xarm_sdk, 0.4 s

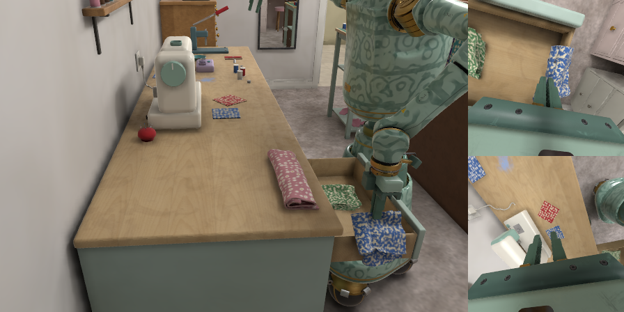R 465 -319 512, 26 -2 -97, -94 24 -26, 20. L 249 557 118, 0 2 -100, 0 100 2, 3. Base. Camera 664 1324 686, -6 -89 -46, -100 7 0
right.set_servo_cartesian([464.7, -319.3, 512.1, -165.1, 2.6, -103.7])
right.set_gripper_position(152)
left.set_servo_cartesian([249.0, 557.0, 118.1, 179.0, 0.1, 180.0])
left.set_gripper_position(23)
base.move(0.0, 0.0, 0.0)

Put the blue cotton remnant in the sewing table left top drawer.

right.set_servo_cartesian([465.0, -319.3, 512.0, -165.1, 2.6, -103.7])
left.set_servo_cartesian([250.2, 523.5, 103.6, 179.1, 0.1, 179.9])
left.set_gripper_position(38)
base.move(0.0, -0.1, 0.0)
